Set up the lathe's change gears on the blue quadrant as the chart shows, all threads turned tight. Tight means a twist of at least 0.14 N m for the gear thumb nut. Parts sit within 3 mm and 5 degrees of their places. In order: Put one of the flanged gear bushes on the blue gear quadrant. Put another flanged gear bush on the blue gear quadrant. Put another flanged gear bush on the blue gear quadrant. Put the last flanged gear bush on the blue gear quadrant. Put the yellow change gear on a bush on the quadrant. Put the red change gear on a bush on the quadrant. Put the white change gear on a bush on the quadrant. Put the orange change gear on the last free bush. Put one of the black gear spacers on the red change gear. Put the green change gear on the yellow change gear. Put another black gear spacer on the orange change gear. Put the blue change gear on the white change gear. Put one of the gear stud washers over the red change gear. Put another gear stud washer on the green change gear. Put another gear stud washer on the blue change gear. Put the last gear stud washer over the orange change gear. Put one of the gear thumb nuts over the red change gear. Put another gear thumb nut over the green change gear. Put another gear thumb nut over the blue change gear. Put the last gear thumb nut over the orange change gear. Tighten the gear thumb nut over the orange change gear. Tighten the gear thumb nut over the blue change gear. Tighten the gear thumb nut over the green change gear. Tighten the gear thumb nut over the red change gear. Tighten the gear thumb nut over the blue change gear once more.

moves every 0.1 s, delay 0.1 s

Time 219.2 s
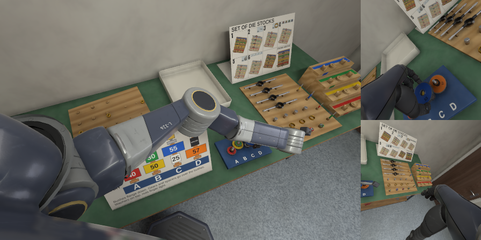C555 R632566286500600500540500592096t515488623i521606624m504606625r487607622l472604602e624568205 L574659340500600500526500403032t514486624i515423625m506455563r490457556l478458551e508578314 E524556

L498507499
L499508499
L499509499
L498508499
L498506499
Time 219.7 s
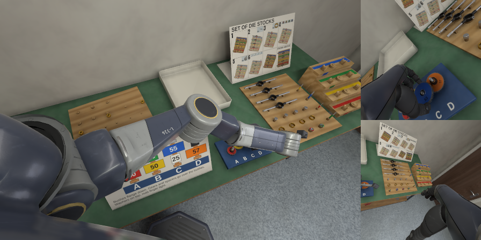C555 R632566286500600500540500592096t515488623i521606624m504606625r487607622l472604602e624568205 L574664340500600500526500403032t514486624i515423625m506455563r490457556l478458551e509580311 E524556

L498505499
L498505500
L499504500
L499503499
hold
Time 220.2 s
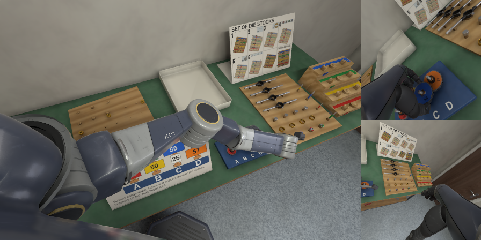C555 R632566286500600500540500592096t515488623i521606624m504606625r487607622l472604602e624568205 L575667340500600500526500403032t514486624i515423625m506455563r490457556l478458551e510582309 E524556

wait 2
Lt501492499i501508499
Lt500499500i500500501
Lt500501500i500498500
Lt500503500i500498500
Lt500504500i500497499
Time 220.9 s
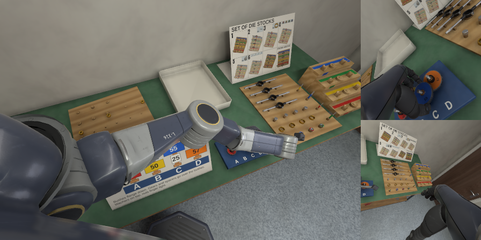C555 R632566286500600500540500592096t515488623i521606624m504606625r487607622l472604602e624568206 L575667340500600500526500403034t514487624i515421626m506455563r490457556l478458551e510583308 E524556

Lt500505500i500495500m500501503r500501502l500501501
Lt501502500m500501507r500502506l501502505
Lm500502507r500501504l500501504
L498497500m500500506r500501503l501502504
L498492500m500500505r500501505l501501504
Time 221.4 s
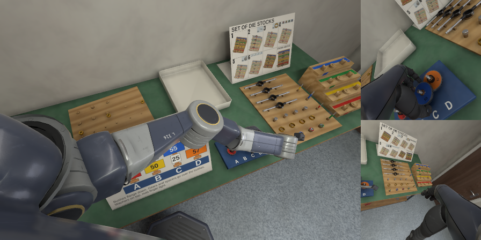C555 R632566286500600500540500592096t515488623i521606624m504606625r487607622l472604602e624568205 L575667340500600500526500403040t515491624i515416626m506457570r490459560l478460555e510583308 E524556

L498484499l501501504e499489509
L498477499r500499503
L498476500r500500502
L499481500r500500501
L499488499
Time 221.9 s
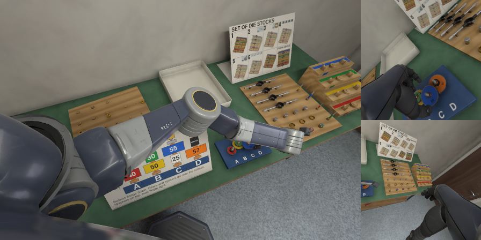C555 R632566286500600500540500592096t515488623i521606624m504606625r487607622l472604602e624568205 L574658340500600500526500403040t515491624i515416626m506457574r490460566l479461559e508577314 E524556

L498494499
hold
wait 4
L499500499
hold
hold
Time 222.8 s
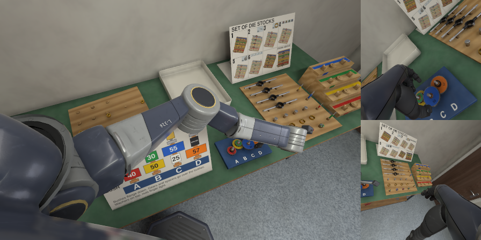C555 R632566286500600500540500592096t515488623i521606624m504606625r487607622l472604602e624568205 L574656340500600500526500403040t515491624i515416626m506457574r490460566l479461559e508576315 E524556

hold
Li500499500
Lt500505501i500494501
Lt500513501i500486500
Lt500518499i500483498
Lt501515498i501487498
Li501493498
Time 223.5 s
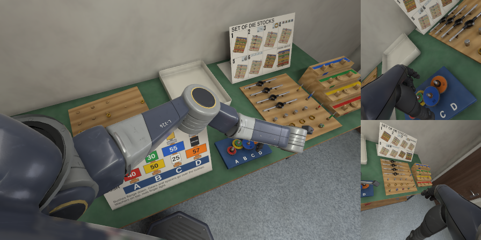C555 R632566286500600500540500592096t515488623i521606624m504606625r487607622l472604602e624568205 L574656339500600500526500403064t515507625i514399625m506457574r490460566l479461559e508576315 E524556

Lt500503499
hold
hold
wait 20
L497494502500501500500t500487501i500508500
L495487506500502500500t500484500i500512501
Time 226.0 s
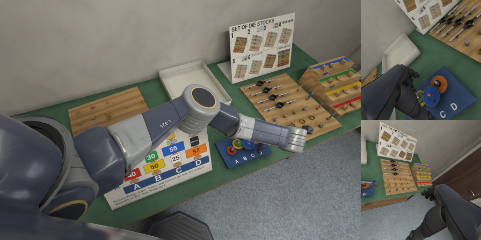C555 R632566286500600500540500592096t515488623i521606624m504606625r487607622l472604602e624568205 L574656339500600500526500403070t515512623i515398625m506457574r490460566l479461559e508576315 E524556

L491481515500505500500t500486497i500511499
L486478524500508500500t500489491i500511489
L479477532500510499500t500488484i500512483e468483530
L474476537500512499500t501489486i501510485e462481531
L469478538500514500500t501489492i501509493e456483529
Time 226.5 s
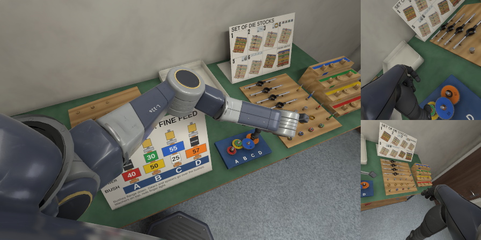C555 R631566286500600500540500592096t515488623i521606624m504606625r487607622l472604602e624568206 L569646350500600500515500401036t516488615i516419615m506457574r490460566l479461559e497570326 E524556

L466480536499514500500t500499500i500499501e454485525
L463482533499514500500t500495498i500504498m500500498r500500498l500499499e451485521
L461483531500515500500t500497499i500504499m500500501r500500501l500500501
L458486528500515500500i500502499m500500501r500500501l500500501
L456488526500514500500t500502500i500501500r500500501e448489507
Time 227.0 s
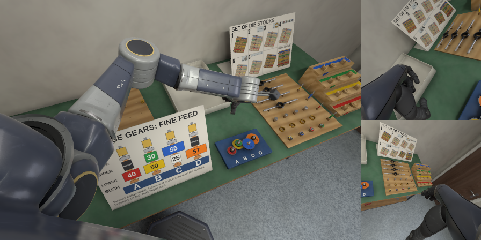C555 R632566285500600500540500592096t515488623i521606624m504606625r487607622l472604602e624568205 L551636369500600500488500401021t516478606i517427607m506457573r490460565l479461559e471561339 E524556

L453490523500514500500t500499499i501504498m500500499r500500499l500500499e446489502
L451492519500515500500t500501500i500501500m500499500r500500499l501500500e446490498
L450495515500515499500t500498499i500504499m500500499l500500499e447491494
L448498512500515499500t501499500i500499501m500500501r500500501l500500501e447494489
L447500508500514500500e449493485
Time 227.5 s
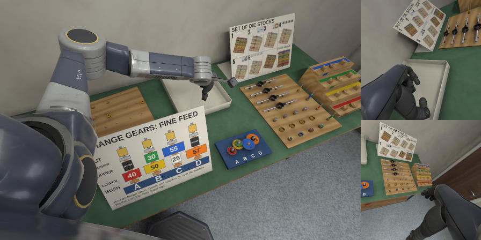C555 R632566285500600500540500592096t515488623i521606624m504606625r487607622l472604602e624568205 L526631381500600500461500408020t516478606i517430607m506456574r490460565l479461559e441556339 E524556

L447502504499514500500t500500501e455493483
L447505500499514500500e457494480
L448507497500515500500e461494479
L448510494500515500500
L449511492500514500500
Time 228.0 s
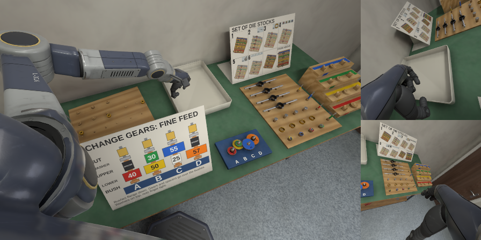C555 R632566285500600500540500592096t515488623i521606624m504606625r487607622l472604602e624569205 L497634383500600500437500422019t517477607i517429608m506457575r490460566l478461560e416552329 E524556

L450514489500515500500l500500499
L451516487500515500500
L453517485500515500500
L454518483500516500500
L455520482500516500500e485528468
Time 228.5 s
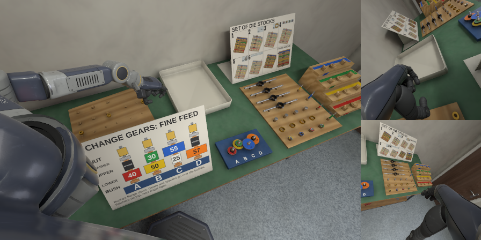C555 R632566286500600500540500592096t515488623i521606624m504606625r487607622l472604602e624568205 L471642377501600500419500441019t517477607i517429608m506457575r490460566l478461559e398563311 E524556

L456521481500516501500
L458522480500516501500
L459524479500516500500
L460525478500516500500e499516483
L462525478500516501500e500511489
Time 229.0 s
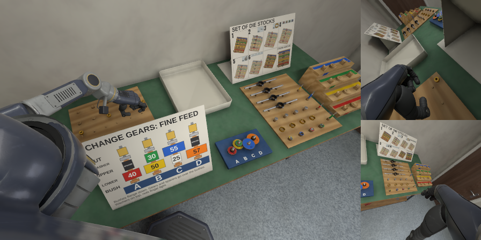C555 R632566286500600500540500592096t515488623i521606624m504606625r487607622l472604602e624568205 L447653367501600500405501467019t517477607i517429608m506457575r490460566l478461559e393577295 E524556

L467522480500514501500e501509493
L474518484500511500500e502508496
L482513488500508500500
L489509492500506501500
L494504495
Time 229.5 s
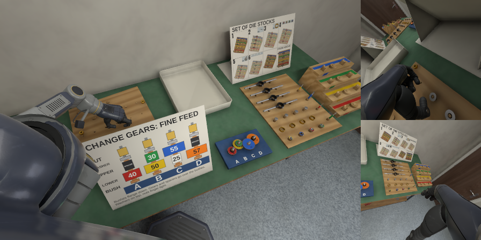C555 R632566286500600500540500592096t515488623i521606624m504606625r487607622l472604602e625568205 L431665357501600500401501490019t517477607i517429608m506457575r490460566l478461559e393583290 E524556

hold
hold
hold
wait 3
L501500500
hold
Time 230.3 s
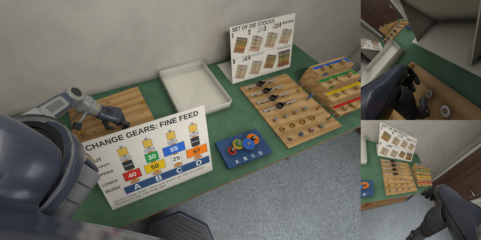C555 R632566286500600500540500592096t515488623i521606624m504606625r487607622l472604602e624568205 L430666356500600500400500493019t517477607i517429608m506457575r490460566l478461559e393583290 E524556

hold
hold
L499505498500501500500
L499512498
L499515498
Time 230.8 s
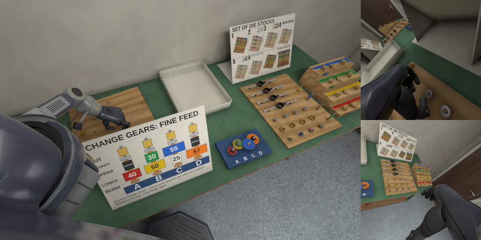C555 R632566286500600500540500592096t515488623i521606624m504606625r487607622l472604602e624568205 L430667357500600500400500493019t517477607i517429608m506457575r490460566l478461559e394583290 E524556

L499514499
L499512499
L500511499
L500508499
L500505499
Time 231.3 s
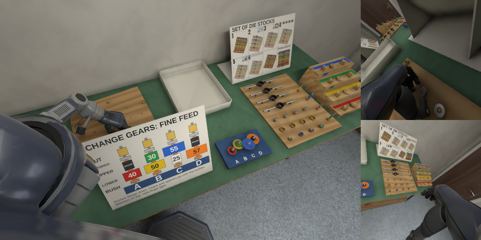C555 R632566286500600500540500592096t515488623i521606624m504606625r487607622l472604602e624568205 L430675356500600500400500493019t517477607i517429608m506457575r490460566l478461559e397588291 E524556

hold
hold
hold
Lt500495500i500505500
hold
Lt501496500i501505500
